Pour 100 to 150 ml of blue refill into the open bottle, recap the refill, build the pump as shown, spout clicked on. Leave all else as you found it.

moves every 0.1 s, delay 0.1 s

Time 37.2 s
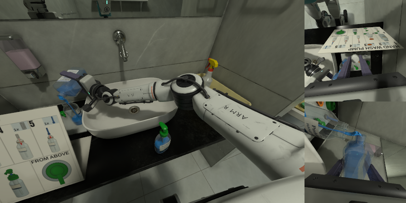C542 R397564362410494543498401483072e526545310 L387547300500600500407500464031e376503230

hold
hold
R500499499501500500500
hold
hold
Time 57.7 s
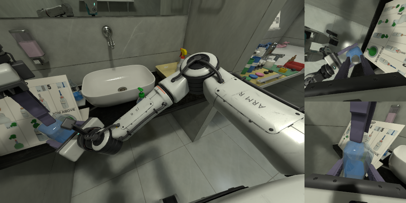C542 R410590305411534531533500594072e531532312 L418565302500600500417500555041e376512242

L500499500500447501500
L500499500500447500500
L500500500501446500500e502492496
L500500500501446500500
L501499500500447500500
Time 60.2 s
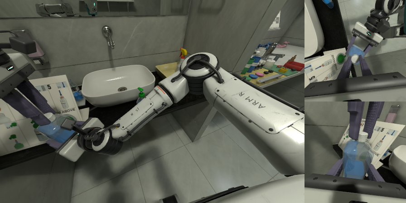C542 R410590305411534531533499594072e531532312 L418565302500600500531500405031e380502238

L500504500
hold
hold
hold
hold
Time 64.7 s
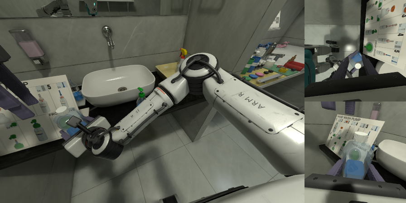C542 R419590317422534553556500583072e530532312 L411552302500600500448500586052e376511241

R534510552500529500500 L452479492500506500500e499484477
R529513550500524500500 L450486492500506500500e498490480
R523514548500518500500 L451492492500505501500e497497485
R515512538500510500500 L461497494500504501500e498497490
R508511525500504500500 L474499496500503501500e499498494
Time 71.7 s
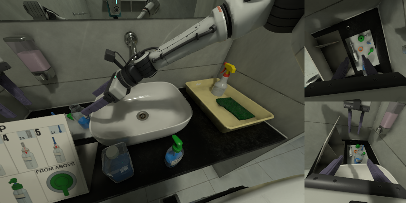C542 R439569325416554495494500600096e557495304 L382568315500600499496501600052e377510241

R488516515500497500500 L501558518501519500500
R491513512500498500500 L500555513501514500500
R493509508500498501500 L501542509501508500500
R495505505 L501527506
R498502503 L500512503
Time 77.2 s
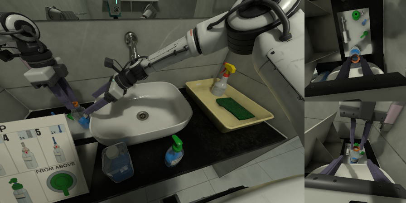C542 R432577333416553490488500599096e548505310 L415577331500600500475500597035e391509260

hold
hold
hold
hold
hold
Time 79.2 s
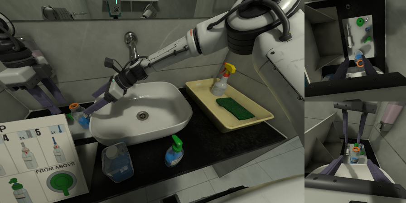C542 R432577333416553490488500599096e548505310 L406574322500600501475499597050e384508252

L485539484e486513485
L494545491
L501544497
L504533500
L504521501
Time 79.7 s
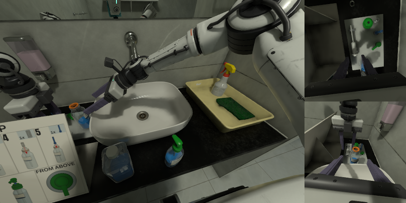C542 R432577333416553490488500599096e548505310 L402595316500600500475500597050e377516246

L502509501
L501502500
hold
hold
L501503501500500500490
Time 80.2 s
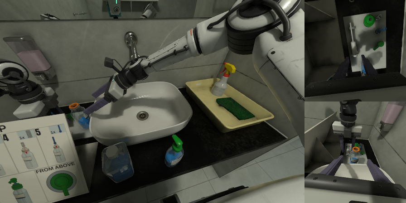C542 R432577333416553490488500599096e548505310 L402599316500600500475500597050e377518247

L503508501
L504515501
L504519501
L503519501
L502517500
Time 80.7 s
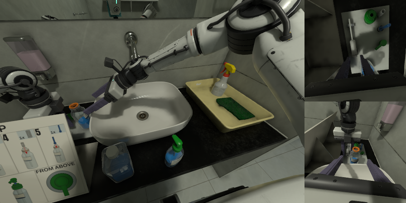C542 R432577333416553490488500599096e548505310 L404606317500600500475500597040e377520249

L500511500
L500506500
hold
hold
hold
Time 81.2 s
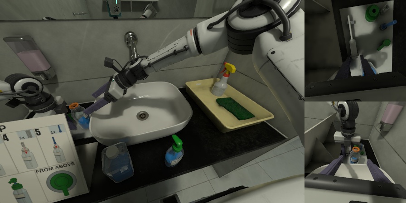C542 R432577333416553490488500599096e548505310 L404610317500600500475500597040e377522250

hold
hold
hold
L500500500500500500460
hold
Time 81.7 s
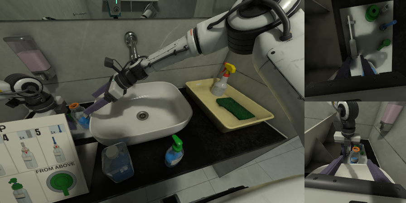C542 R432577333416553490488500599096e548505310 L404610317500600500475500597040e377522250

hold
hold
hold
hold
hold
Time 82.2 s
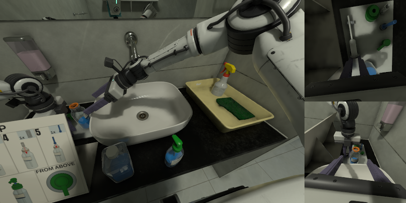C542 R432577333416553490488500599096e548505310 L405610317500600500475500597021e377522250

L499497500e501494499
L499491499e500493497
L498479499e499492494
R499500499 L497467499e499489492
R497501499 L497455499500500499500e500484491
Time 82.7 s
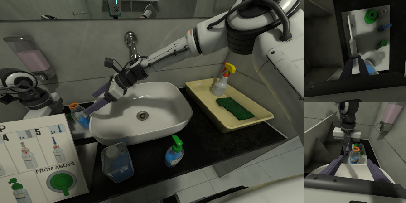C542 R432577333416553490488500599096e548505310 L404603316500600500475500597021e377519248

R492505499 L497447499
R481513498 L498444500500500499500
R470520497 L500443500500500499500
R463523496 L501443500500500498500
R463523495501500500500 L502443500500500496500e508481498
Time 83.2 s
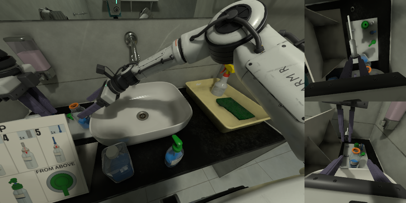C542 R424582332416553490488500599096e540510310 L403577316502600501475499597021e378510244

R472519496 L502443500501500492500e507483497
R481514498500500500500e484518498 L503443501503500489500e506487497
R487510499e491516500 L504445501504500487500e505490498
R491508499e494512500 L504451501504500487500e504492500
R494506499e496508500 L503464501503500489500e504494502
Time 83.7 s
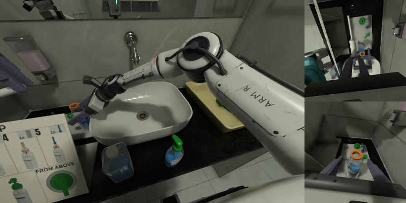C542 R409592330416554489487500599096e527522309 L404542316521598506475499597021e381502242

R496504500e498504499 L502477501501500493500
Re500502500 L501489501500500497500
hold
hold
hold
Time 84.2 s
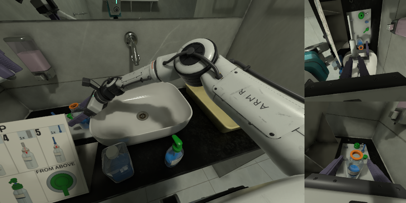C542 R408594330416554490488500599096e526524309 L405533317530595508475500597021e383500243

R500500500
hold
hold
R500500499
hold
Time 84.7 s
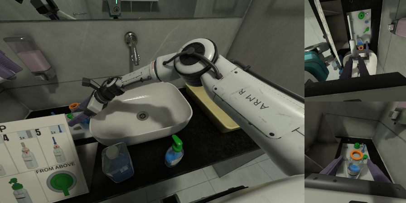C542 R408594330416554490488500599096e526524309 L405534317530595508475500597021e383500243

hold
hold
R501500500500500500460
R501500500500500500460
R500500500500500500460
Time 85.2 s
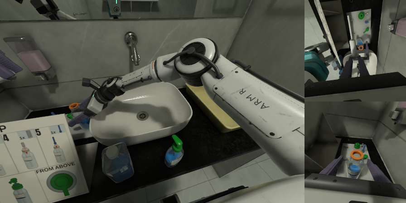C542 R408594330416554490488500599096e526524309 L405534317530595508475500597021e383500243

hold
hold
R500500500500500500460
R500500500500500500460
R500500500500500500490
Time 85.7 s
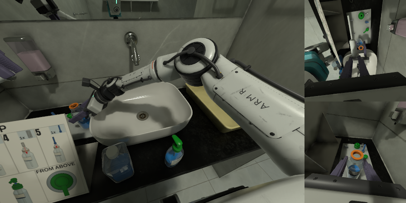C542 R408594330416554490488500599059e526524309 L405534317530595508475500597021e383500243

R500500500500500500490
R500500500500500500490
R500498500
R500494500
R500483501
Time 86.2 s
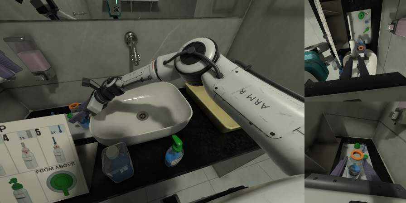C542 R408593330416554490488500599059e526524309 L405534317530595508475500597021e383500243

R500469500
R502457500500504500500
R504449502500510500500
R508448503500519500500 L503495500501500497500
R516453503500529500500 L507486502503500492500
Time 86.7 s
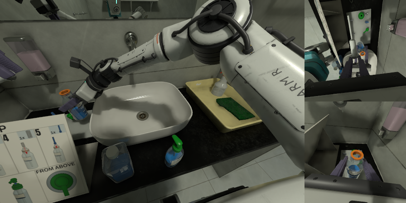C542 R409572331416554499499500600059e529509306 L405533317530595508475500597021e383500243

R528465503500535500500 L514474504505500485500
R539479502500536500500 L522460507507500476500
R540491502500531500500e497463454 L528454509508500469500
R531498502500523499500e497480470 L530456511509500466500
R519501501500513499500 L530461512510500464500
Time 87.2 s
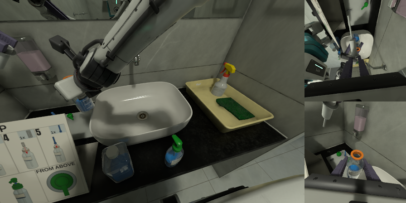C541 R427558332430553548556500583059e532479283 L416515320566573517475500597021e383502244

R507502500500505499500 L530467511510500464500
L531475511509500464500
L532482511509501465500e483535490
L527489510508500471500
L519495507505499480500
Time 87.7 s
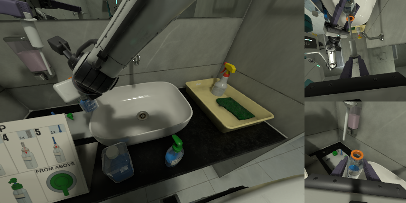C542 R430559332434554553563499578059e531477279 L433500326596515524475500597021e374518241

L510498504503500489500
L504500502501500495500
hold
hold
hold
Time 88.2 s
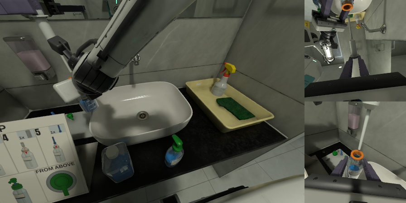C542 R430559332434554553562499578059e531477279 L437499328597499525475500597021e372525240

hold
hold
L501500499
hold
hold
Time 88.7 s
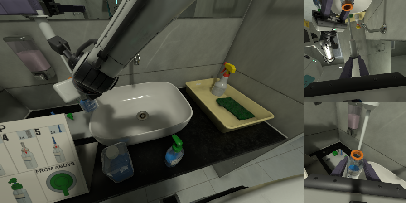C542 R430559332434554553562499578059e531477279 L437499328597500525475500597021e372525240

hold
L500502500
L500505500
L500509500
L499513499
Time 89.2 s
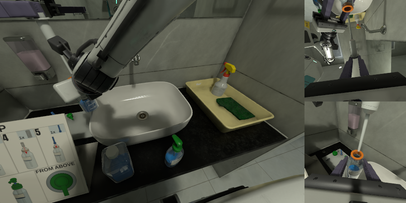C542 R430559332434554553562499578059e531477279 L437501328597500525475500597021e371525239

L499517499
L500521499
L500524500
L500526500
L500527500500501501500
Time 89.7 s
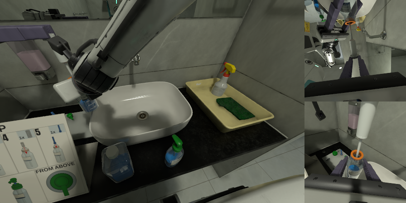C542 R430559332434554553562499578059e531477279 L437512327597499525475500597021e370530237

L500525500
L500518500e499503497
L500511500
L500505500
hold
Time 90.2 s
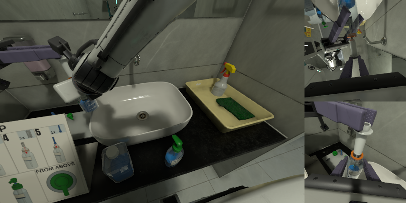C542 R430559332434554553562499578059e531477279 L437522327597500525475500597021e369533236

hold
hold
L500501500
L499502501
L499504501
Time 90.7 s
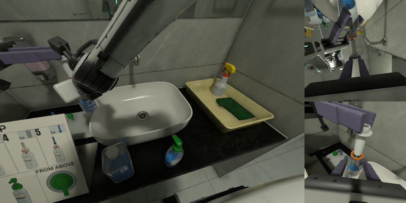C542 R430559332434554553562499578059e531477279 L437523327597500525475500597021e369534236

L499507500
L499512500
L499516500
L500520500
L501522500
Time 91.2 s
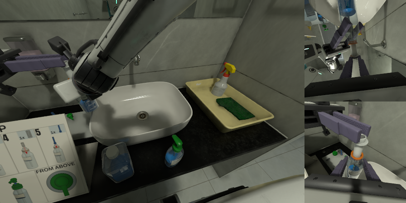C542 R430559332434554553562499578059e531477279 L436528328597500525475500597021e369536236

L501521500
L500517500
L500511500
L500506500
hold
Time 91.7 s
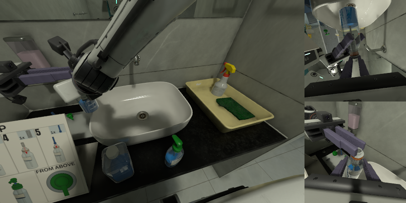C542 R430559332434554553562499578059e531477279 L436538328597500525475500597021e369539236

hold
hold
L500500500500499500515
hold
hold
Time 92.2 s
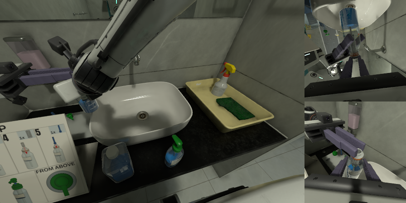C542 R430559332434554553562499578059e531477279 L437538328597500525475500597022e369540236

hold
L498498499
Re504501505 L496495499
R501499500499500501500 L490494497499501504500
L482496495497501511500
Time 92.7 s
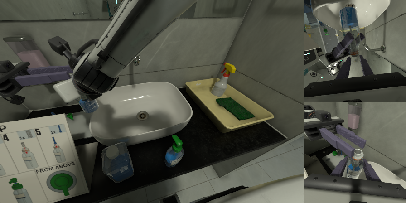C542 R430559332434554553563500578059e532477280 L435537327597501525475500597036e369539235

R500500500500500500500 L473504492495501520500e501476498
Re498500498 L465515489493502528500
R499499499 L459525488492503533500
R498499499500499500500e502501507 L456533488492505535500
R492501500500494500500 L455536488493508535500
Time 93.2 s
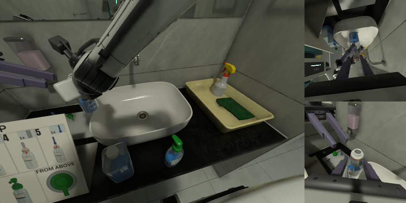C542 R430559332434554553562500578059e532477280 L417544322586547519479499598036e370527236

R483500501500488500500 L454536489494510534500
R474501501500482500500 L455534493496514533500
R466504500500475500500 L457531498499520530500
R466512499500470501500 L459529504501524527500
R471522497500468501500 L459528508502527525500
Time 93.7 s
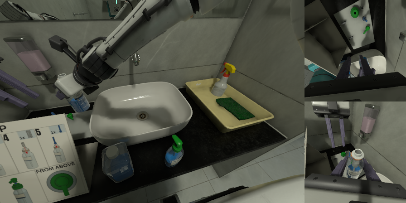C541 R418560332422554533539500592059e532485289 L394561319550586500501499600036e377518247

R480532497500471501500 L461527510505529524500
R488540496500476500500 L463526512507529523500
R494543496501483500500e494551523 L466525515509530520500
R498542498501491500500 L470524517511531517500
R499538500500497501500 L474523518512531515500
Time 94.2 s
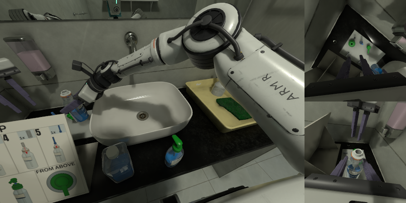C542 R408581330416554491489500599059e527512306 L371576325504600498558499582036e382518254

R499530499 L477522519513530513500
R500522500 L481525518513527510500
R500512500 L484529515511521507500
R500506499 L488530511507514504500e493512490
R500503500500500499500 L493525507504507502500
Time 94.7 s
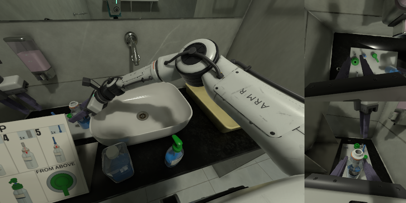C542 R408593330416553490488500599059e527525310 L360591335489597521589500545036e375525246

L497516503
hold
L500501500
hold
L500500500
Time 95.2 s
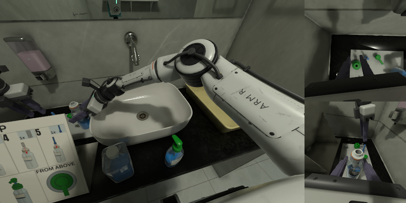C542 R408594330416553490488500599059e526525310 L359596336489596524591500541036e374527245

L500502500500500500494
L500506500
L501512500
L501518501
L501520501
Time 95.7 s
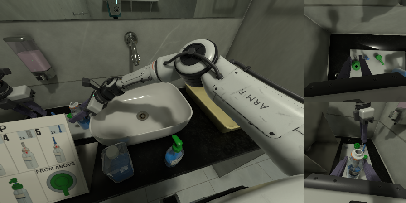C541 R408594330416553490488500599059e526525310 L359600336489596524591500541030e374528245

L500518500
L500513500
L500508500
L500504500
hold
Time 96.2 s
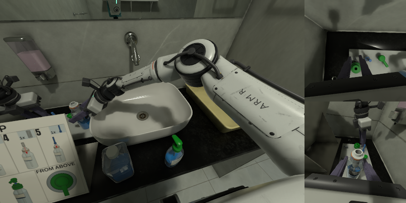C542 R408594330416553490488500599059e526525310 L360607336489596524591500541030e374531246

hold
hold
L500500500500500500479
hold
hold
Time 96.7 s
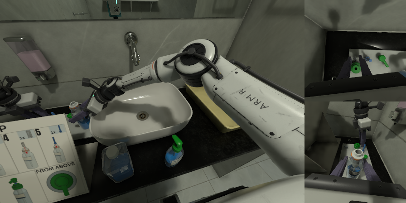C541 R408594330416553490488500599059e526525310 L360608336489596524591500541030e374532246

hold
hold
hold
L500498501
L500494501
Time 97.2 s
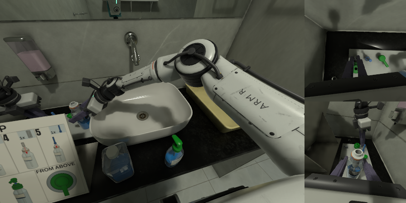C542 R408594330416553490488500599059e526525310 L359608336489596524591500541014e374532246

L502485500
L504473500
L510462500
L519456500499501499500
L528454499499502500500e505476501
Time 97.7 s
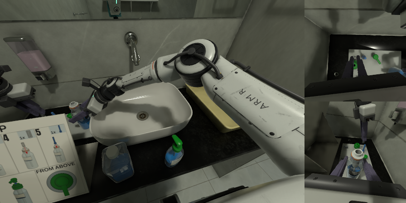C541 R408594330416553490488500599059e526525310 L363594336489596524591500541014e374527245

L537457499499502500500e506477501
L543461499499502500500e507481503
L546465500499502499500e508484505
L549468499500503499500e509483506
L551472499e511482508
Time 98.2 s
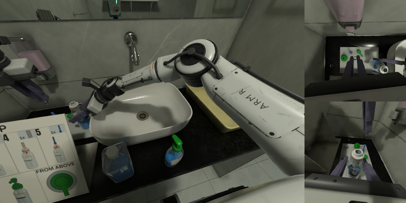C541 R408594330416553490488500599059e526525310 L382573336490597524592500538014e377516246

L551478499499502500500
L550486499499502500500
L543492499500502499500
L530497500
L516500500500501499500
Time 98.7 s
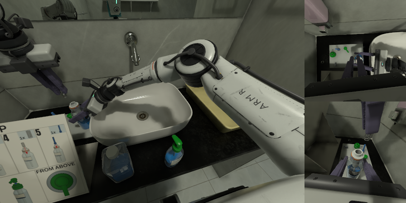C542 R408594330416553490488500599059e526525310 L411562335491597524594500534014e383509251

L507501500
hold
hold
hold
hold
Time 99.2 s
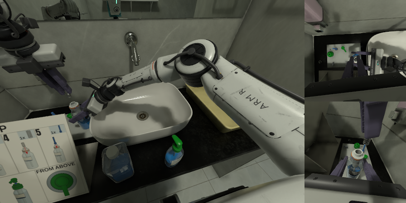C541 R408594330416554490488500599059e526525310 L414562335492597524594500533014e384508252

L499500501
hold
hold
hold
L501502498
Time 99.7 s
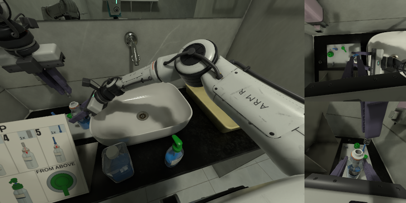C542 R408594330416554490488500599059e526525310 L414562335492597524594500533014e384508253

L502505495
L502508493
L502510493
L502510496
L501510498
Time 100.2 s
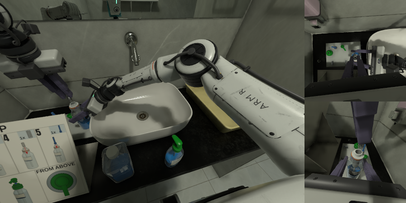C541 R408594330416554490488500599059e526525310 L415566332492597525594500533014e383510251

L500510499
L500510500
L500510501
L500510500
L500508500
